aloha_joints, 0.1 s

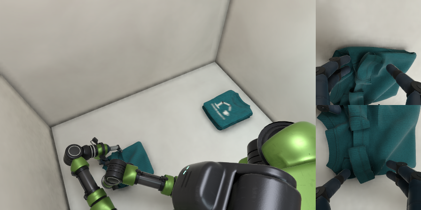R joints -53 15 92 7 -82 141, 405 156 51, 16 -29 -94, -4 -96 29, 71, tips 0 -45 145, 12 43 147, -12 43 146. L joints 10 13 86 63 -102 94, 541 156 51, 0 -37 -93, 3 -93 37, 71, tips 0 45 146, 12 -43 146, -12 -43 147. Torso joints 636. Base. Camera 41 99 1107, 53 -23 -82, -44 -90 -4
[0.177, 0.225, 1.495, 1.092, -1.779, 1.643, 0.56, 0.000, 0.045, 0.146, 0.012, -0.043, 0.146, -0.012, -0.043, 0.147, -0.920, 0.255, 1.598, 0.119, -1.439, 2.458, 0.56, 0.000, -0.045, 0.145, 0.012, 0.043, 0.147, -0.012, 0.043, 0.146, 0.636, 0.000, 0.000, 0.000]

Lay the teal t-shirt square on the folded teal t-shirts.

[0.172, 0.222, 1.508, 1.079, -1.778, 1.649, 0.56, 0.000, 0.045, 0.146, 0.012, -0.044, 0.146, -0.012, -0.044, 0.146, -0.909, 0.255, 1.603, 0.144, -1.436, 2.457, 0.55, 0.000, -0.044, 0.145, 0.012, 0.044, 0.147, -0.012, 0.043, 0.147, 0.636, 0.000, 0.000, 0.000]
